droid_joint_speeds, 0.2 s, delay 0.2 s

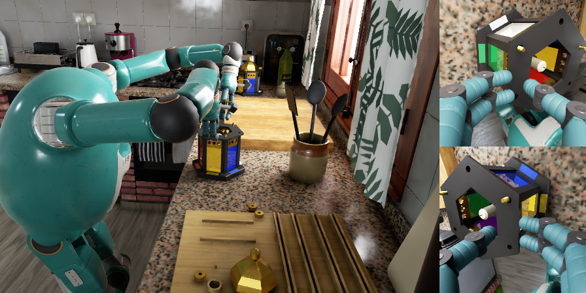R joints 103 63 -67 118 -80 66 9, 426 -28 173, 17 44 -88, -29 -84 -47, 26, tips 0 -27 145, 12 15 143, -12 15 143. L joints 96 62 -62 90 -59 87 -59, 478 121 175, -16 -44 -89, -30 -83 46, 11, tips 0 21 146, 12 -9 143, -12 -5 142. Torso joints 465. Base. Camera 302 -1084 580, 12 91 -40, 99 -12 3

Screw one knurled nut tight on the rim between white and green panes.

[-0.12, 0.12, 0.05, -0.37, 0.10, 0.46, -1.69, 0.71, 0.000, 0.000, 0.000, 0.000, 0.000, 0.000, 0.000, 0.000, 0.000, 0.07, 0.58, 0.08, 0.54, 0.04, 0.23, 0.35, 0.82, 0.000, 0.000, 0.000, 0.000, -0.005, 0.001, 0.000, -0.008, 0.001, 0.000, 0.000, 0.000, 0.00]
